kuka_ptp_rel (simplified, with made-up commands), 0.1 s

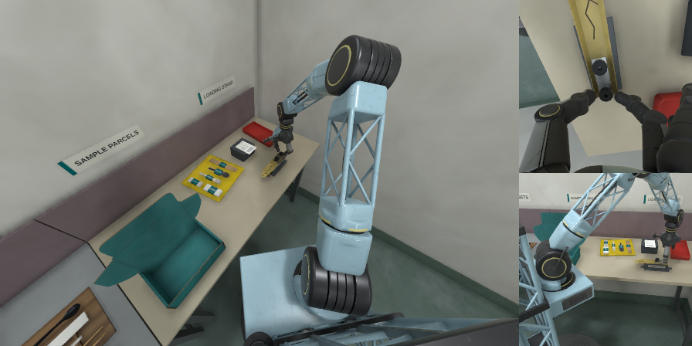R joints 18 41 18 97 -17 45 -23, 759 -60 89, 1 0 -100, 86 51 1, 32, tips 0 -29 176, 30 125 157, 0 26 178, -30 124 157. Torso joints 472. Camera 16 191 818, 63 -10 -77, -15 -99 0

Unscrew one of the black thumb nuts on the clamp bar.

PTP_REL {A1 -1.76, A2 -0.33, A3 -2.64, A4 0.05, A5 2.51, A6 -0.32, A7 8.37}
GRIP(32.2)
